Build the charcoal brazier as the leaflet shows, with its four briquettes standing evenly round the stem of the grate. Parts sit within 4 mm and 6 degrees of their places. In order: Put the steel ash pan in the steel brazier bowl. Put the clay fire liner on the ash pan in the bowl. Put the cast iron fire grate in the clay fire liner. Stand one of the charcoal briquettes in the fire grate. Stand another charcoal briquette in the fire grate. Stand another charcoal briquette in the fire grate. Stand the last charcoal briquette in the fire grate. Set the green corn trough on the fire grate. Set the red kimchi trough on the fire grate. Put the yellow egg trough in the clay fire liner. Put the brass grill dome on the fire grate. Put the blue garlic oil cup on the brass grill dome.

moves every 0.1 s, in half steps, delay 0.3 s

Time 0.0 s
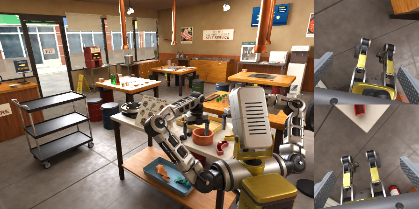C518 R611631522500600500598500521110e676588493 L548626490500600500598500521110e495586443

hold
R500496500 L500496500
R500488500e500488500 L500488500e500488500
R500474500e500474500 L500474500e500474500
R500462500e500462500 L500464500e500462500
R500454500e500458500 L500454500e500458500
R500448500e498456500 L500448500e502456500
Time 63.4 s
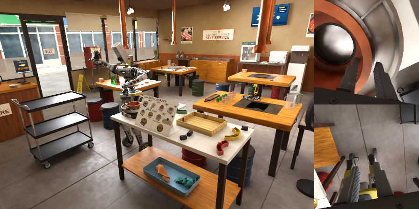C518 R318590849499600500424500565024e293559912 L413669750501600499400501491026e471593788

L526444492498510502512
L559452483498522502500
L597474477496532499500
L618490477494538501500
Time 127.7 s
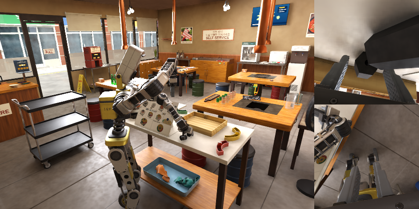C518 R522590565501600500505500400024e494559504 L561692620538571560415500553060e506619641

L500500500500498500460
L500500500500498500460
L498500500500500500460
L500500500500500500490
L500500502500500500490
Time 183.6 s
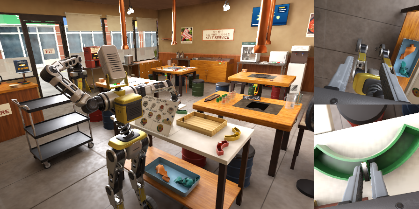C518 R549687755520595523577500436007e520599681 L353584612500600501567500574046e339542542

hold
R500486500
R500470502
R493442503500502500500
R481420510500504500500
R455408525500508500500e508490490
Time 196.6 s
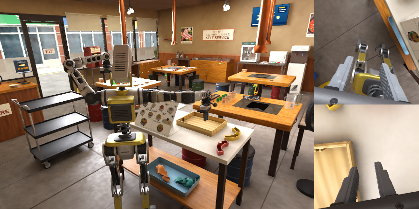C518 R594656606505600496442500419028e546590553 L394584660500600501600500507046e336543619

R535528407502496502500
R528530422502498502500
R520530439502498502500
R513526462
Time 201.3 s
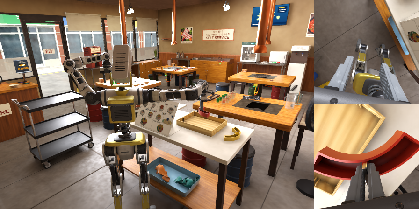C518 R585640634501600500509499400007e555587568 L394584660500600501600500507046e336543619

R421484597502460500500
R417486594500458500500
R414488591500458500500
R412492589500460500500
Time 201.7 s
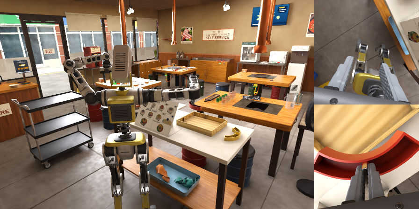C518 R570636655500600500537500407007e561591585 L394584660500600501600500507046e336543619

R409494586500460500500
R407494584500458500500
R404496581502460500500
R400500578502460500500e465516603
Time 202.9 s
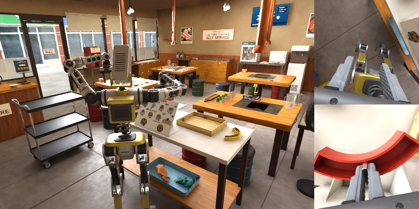C518 R506635709500600499597499474007e542600653 L394584660500600501600500507046e336543619

R383518539502468500500
R381522535502470500500
R381526528502472500500
R384528525502472500500
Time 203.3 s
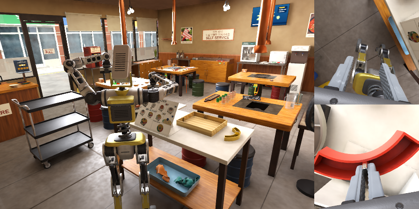C518 R481638719501600499600499499007e523600667 L394584660500600501600500507046e336543619

R393534519500474502500
R407538514500478502500
R426540508502484500500
R448540505502490500500
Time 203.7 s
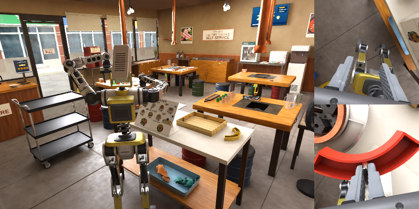C518 R456643725501600500598499520007e502601674 L394584660500600501600500507046e336543619

R470534504500494500500
R487526501e488506499
R496514499
hold
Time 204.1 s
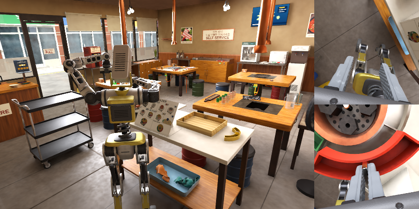C518 R442651727501600500595499530007e492604675 L394584660500600501600500507046e336543619

hold
R500498500
R500500500
R500508502500498502500
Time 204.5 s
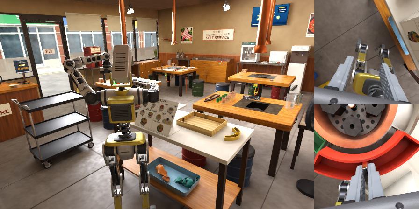C518 R440655727501600500595499531007e490605675 L394584660500600501600500507046e336543619

R498518502
R498520500
R500516500
R500510500
hold
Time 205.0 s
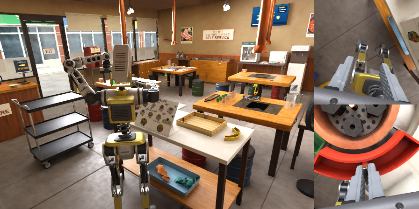C518 R440657727500600499595500532007e490606675 L394584660500600501600500507046e336543619

hold
hold
R500500500502500500500
R502504500
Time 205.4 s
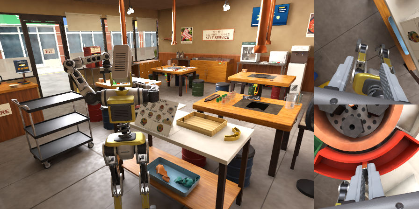C518 R440659727500600500595500532007e490607675 L394584660500600501600500507046e336543619

R502508500
R500508500
R500508502
R499508504
R499506504
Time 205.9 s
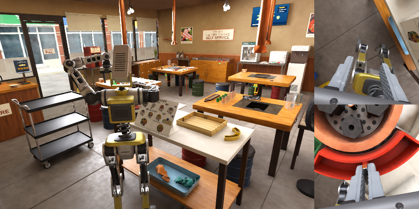C518 R440660727500600500595500532007e491608675 L394584660500600501600500507046e336543619

R498506502
R500506500
R500508498
R500510498
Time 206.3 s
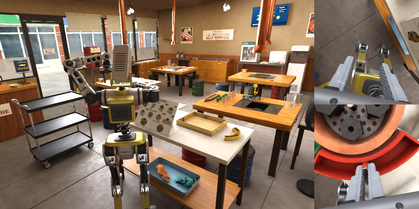C518 R440662728500600500595500532007e490609675 L394584660500600501600500507046e336543619

R500510500
R500510500
R500510500
R500510500
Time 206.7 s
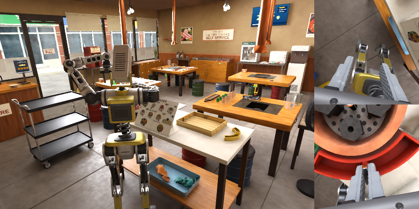C518 R440664727500600500595500532007e490610675 L394584660500600501600500507046e336543619

R500510500
R500508500
R500508500
hold
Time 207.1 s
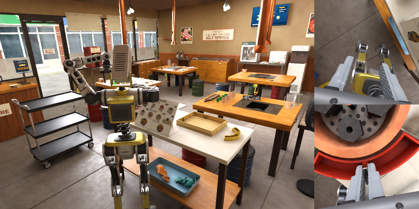C518 R440666727500600500595500532007e490611675 L394584660500600501600500507046e336543619

R500502500
hold
hold
R500500500502502500511
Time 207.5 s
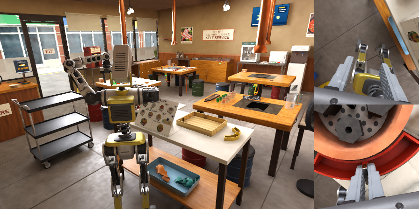C518 R440668727500600500595500532007e489612674 L394584660500600501600500507046e336543619

hold
R502500500500500500500
hold
R500492500
R498480500
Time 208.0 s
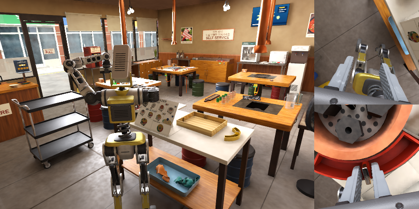C518 R440668727500600501595500531018e490612674 L394584660500600501600500507046e336543619

R500460500
R500438500
R500428500500500500510e503460505
R500432500e499462504
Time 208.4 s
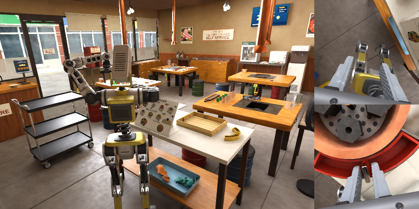C518 R440666727500600501595500532018e490611674 L394584660500600501600500507046e336543619

R500446500e497466503
R498462500e496480501
R500478500e496492501
Re498496502
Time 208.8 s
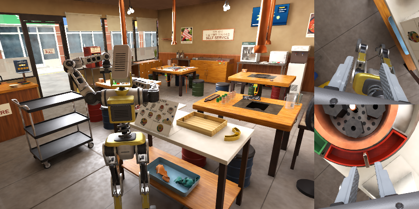C518 R440652728500600501595500532028e490604675 L394584660500600501600500507046e336542619

hold
hold
hold
B499500502
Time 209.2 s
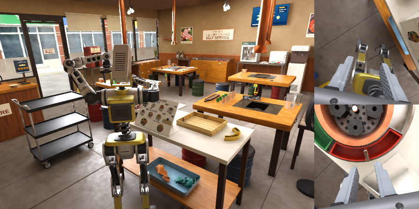C518 R440647727500600501595500532028e490601675 L394584660500600501600500508046e336542619

B496500507
B491500515
B486500524
R498498498 B481499533
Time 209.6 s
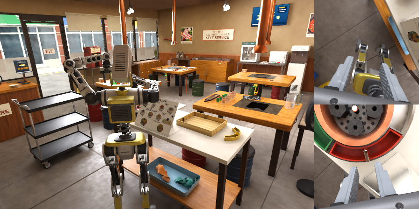C518 R440647727500600501595500532028e489601675 L394584660500600501600500508046e336543618

L498500498 B476499540
R498498500 B472499547
B468499553
B465498560
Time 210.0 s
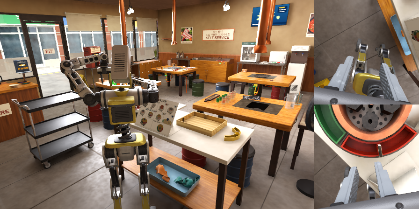C518 R429647721500600501592500540028e482601672 L389584650500600501599500516046e334543601

R500500498 B461497566
R500500498 L500498498 B458497571
B456497574
B455497578
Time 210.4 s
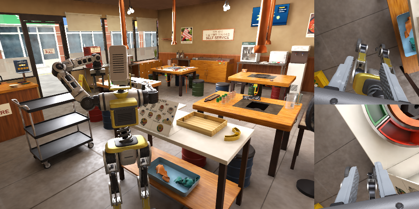C518 R411647707500600501585500552028e471601667 L381584631500600501596500529046e334543578

R500500500 B453497581
R500500500 B451496583
L500500498 B450496584
B451496584
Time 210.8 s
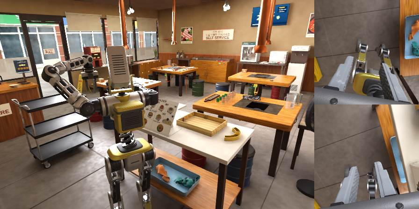C518 R388647680499600501572500570028e456601655 L376584600500600501587499550046e341543537

B451496583
B452496582
B453497580
B455497577
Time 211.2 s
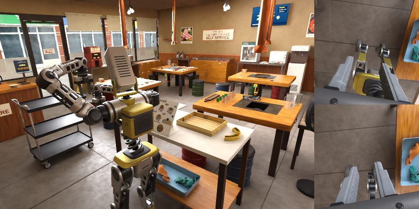C518 R370647644499600500552500585028e442601637 L378584563500600501572499570046e360543495

B457497573
B460497568
B464498563
L500500502 B467498557
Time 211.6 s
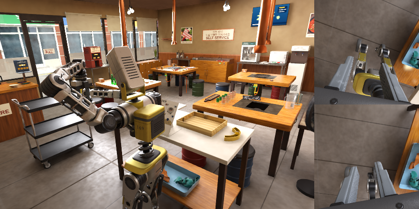C518 R361647607499600500530500595028e433601617 L389584531500600501553499585046e388543460

B470499550
R500500502 B474499543
L502500502 B479499536
R499502504 B484499529
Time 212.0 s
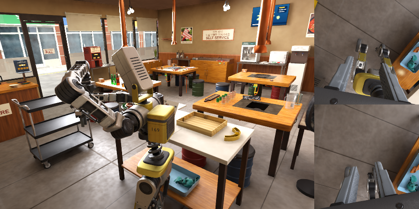C518 R361647574499600500510500600028e429601597 L404584505500600501534499594046e421543433

R499502504 L497500503 B488500521
B493500512
R500500502
hold
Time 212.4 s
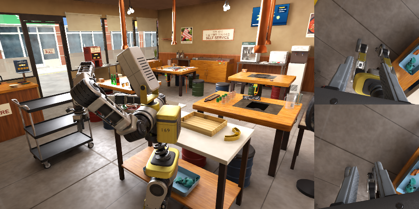C518 R364647559499600500500500600028e429601590 L413584494499600501524500597046e435543426

hold
hold
L502500500
hold
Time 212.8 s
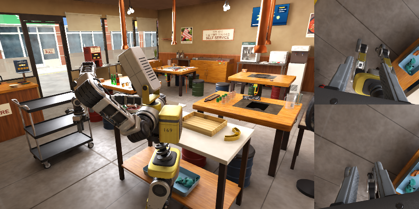C518 R364647558499600500498500600028e429601589 L414584493500600500523500597046e436543425

hold
hold
hold
B496500495
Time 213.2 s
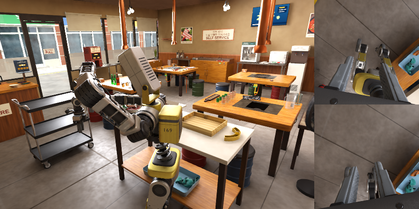C518 R364647557499600500498500600028e429601589 L414584493500600500523500597046e436543425

B487500483
B474501468
R505496503 L506498501 B462502453
L506498501 B453502442
B447503434
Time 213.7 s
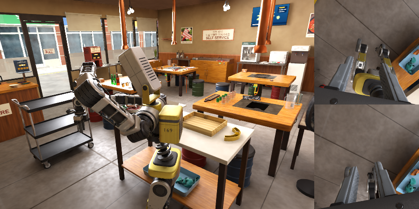C518 R367647559499600500500500600028e433601590 L415585494500600501525500597046e437543426

R502500500 B443504429
R502500500 B442504428
B444503430
B450503437
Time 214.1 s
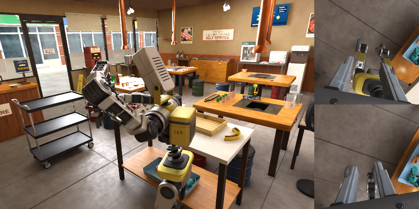C518 R400647577499600500519500598028e476601594 L436584504500600500543500590046e444542433

B458503446
R496502499 B467502458
R494502499 B478501472
R496502499 B491500488
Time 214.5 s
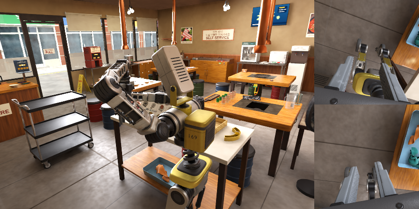C518 R435646587499600500537500593028e506601592 L456584508500600501558500581046e450542437

R496502499 L496502501
L494502501
R498500500
hold
